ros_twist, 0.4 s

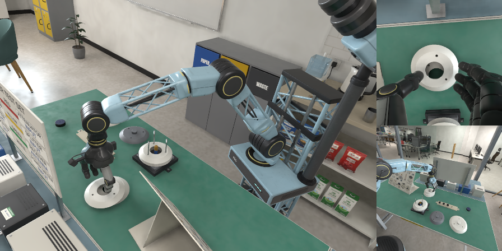R 852 14 75, 0 1 -100, 31 -95 0, 75, tips 0 -50 176, 30 53 178, 0 48 178, -30 48 178. Base. Camera 904 725 826, -39 -72 -57, -91 40 12

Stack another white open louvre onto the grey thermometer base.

twist: {linear: {x: -0.016, y: 0.024, z: 0.000}, angular: {x: -0.01, y: 0.00, z: -0.23}}
gripper: {position: 0.111}
thumb: {thumb_x: 0.000, thumb_y: -0.035, thumb_z: 0.000}
index: {index_x: 0.000, index_y: 0.036, index_z: 0.000}
middle: {middle_x: 0.000, middle_y: 0.035, middle_z: 0.000}
ring: {ring_x: 0.000, ring_y: 0.033, ring_z: 0.000}
cmd_vel: {linear: {x: 0.000, y: 0.000}, angular: {z: 0.000}}
